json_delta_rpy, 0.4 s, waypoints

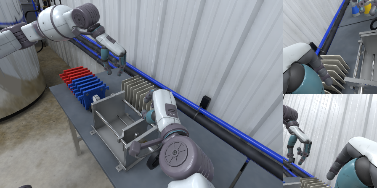R 624 -178 262, 24 71 -66, 61 41 67, 11, tips 22 35 154, 24 78 155, 8 54 93. L 680 99 251, 1 -1 -100, -64 77 -2, 13, tips 21 -34 154, 23 -79 156, 8 -54 93. Base. Camera 323 -443 605, 57 57 -59, 74 -66 9

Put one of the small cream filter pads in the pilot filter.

{"right": {"position": {"x": 60.0, "y": 98.9, "z": 7.2}, "rotation": {"roll": -8.2, "pitch": -5.2, "yaw": 16.5}, "grip": 0.04, "thumb": {"thumb_x": 0.0, "thumb_y": 5.6, "thumb_z": -0.2}, "index": {"index_x": 0.1, "index_y": -3.3, "index_z": 0.0}, "middle": {"middle_x": 0.0, "middle_y": 0.0, "middle_z": 0.5}}, "left": {"position": {"x": -20.7, "y": 30.0, "z": -25.1}, "rotation": {"roll": -0.5, "pitch": 0.4, "yaw": -14.5}, "grip": 0.03, "thumb": {"thumb_x": 1.1, "thumb_y": -7.3, "thumb_z": -1.8}, "index": {"index_x": 1.3, "index_y": 8.3, "index_z": -1.7}, "middle": {"middle_x": 0.0, "middle_y": -0.1, "middle_z": -2.9}}, "base": {"forward": 0.1, "left": 0.0, "turn_left": 0.0}}
